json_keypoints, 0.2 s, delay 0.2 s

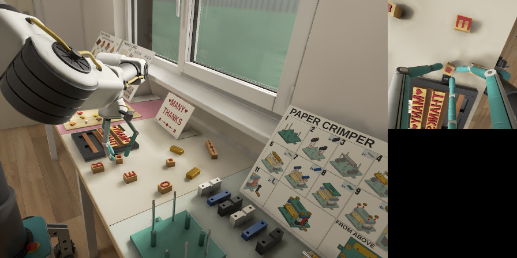R 378 -165 31, 0 0 -100, -96 28 0, 33, tips 0 -33 199, 15 9 199, -15 9 199. Base. Camera 140 -860 495, 56 70 -44, 80 -59 9
{"arm": {"points": [378.0, -164.5, 150.9, 403.1, -172.4, 30.9, 352.4, -157.6, 30.9], "thumb": [0.0, -33.1, 199.1], "index": [15.4, 8.8, 199.3], "middle": [-15.3, 8.7, 199.0]}, "base": [0.0, 0.0, 0.000]}

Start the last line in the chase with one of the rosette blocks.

{"arm": {"points": [377.1, -164.6, 146.0, 402.7, -172.6, 26.2, 352.5, -157.8, 25.9], "index": [15.2, 8.9, 199.4], "middle": [-15.3, 8.5, 199.1]}, "base": [0.0, -0.1, 0.000]}
